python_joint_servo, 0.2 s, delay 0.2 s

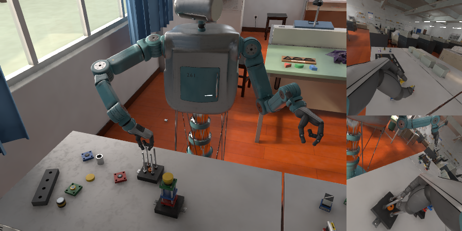R joints 74 53 -89 89 113 -55 -66, 452 -219 949, 0 -1 -100, 1 100 -1, 6, tips 15 32 124, 15 62 126, 6 43 74. L joints 15 20 20 122 3 -79 79, 513 447 1099, 76 -21 -62, -26 -97 0, 11, tips 15 -28 124, 15 -66 125, 6 -44 74. Torso joints 393. Base. Camera 1396 92 1770, -82 -15 -55, -16 99 -4
right.servo_j([1.295, 0.921, -1.560, 1.554, 1.964, -0.966, -1.160])
right.gripper.move(0.006)
right.move_thumb(0.015, 0.032, 0.124)
right.move_index(0.015, 0.062, 0.126)
right.move_middle(0.006, 0.043, 0.074)
left.servo_j([0.253, 0.341, 0.341, 2.129, 0.049, -1.375, 1.382])
left.gripper.move(0.011)
left.move_thumb(0.015, -0.028, 0.124)
left.move_index(0.015, -0.066, 0.125)
left.move_middle(0.006, -0.044, 0.074)
torso.move(0.393)
base.move(0.000, 0.000, 0.000)

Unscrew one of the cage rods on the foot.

right.servo_j([1.352, 1.062, -1.707, 1.869, 1.376, -0.608, -0.101])
right.gripper.move(0.005)
left.servo_j([0.254, 0.340, 0.341, 2.129, 0.047, -1.375, 1.382])
left.gripper.move(0.012)
left.move_middle(0.007, -0.044, 0.074)
